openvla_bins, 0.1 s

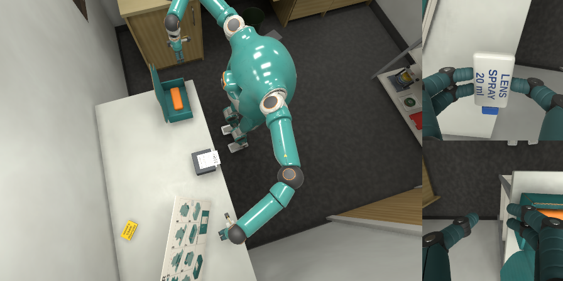R -190 -491 1175, -2 29 96, 35 90 -27, 39, tips 0 -28 145, 12 27 147, -12 27 147. L 107 439 988, 3 34 94, 92 -38 11, 40, tips 0 28 129, 12 -29 131, -12 -29 131. Base. Camera 1145, -1 -29 -96

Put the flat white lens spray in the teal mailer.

128 128 128 128 128 128 78 128 128 128 128 128 128 128 128 128 125 118 118 128 129 131 51 128 128 128 128 128 128 128 128 128 128 128 128
